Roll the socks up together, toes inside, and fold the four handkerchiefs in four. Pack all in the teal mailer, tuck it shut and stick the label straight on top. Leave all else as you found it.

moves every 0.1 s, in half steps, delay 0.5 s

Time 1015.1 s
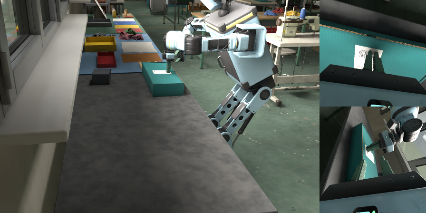C523 R530645794467510406480402497040e565607913 L516659757497600499518500402005e547599687

hold
L500508500500500500512
hold
hold
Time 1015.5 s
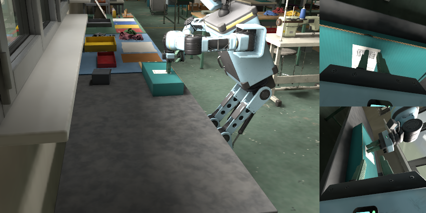C523 R530645794467510406480402497040e565607913 L516659757497600499518500402028e547599687

hold
L500508500500500500512
hold
hold
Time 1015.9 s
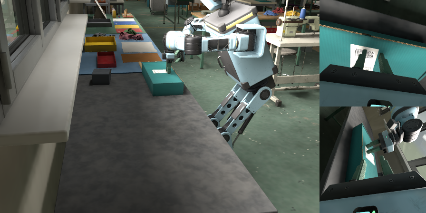C523 R530645794467510406480402497040e565607913 L516659757497600499518500402040e547599686

hold
hold
hold
hold
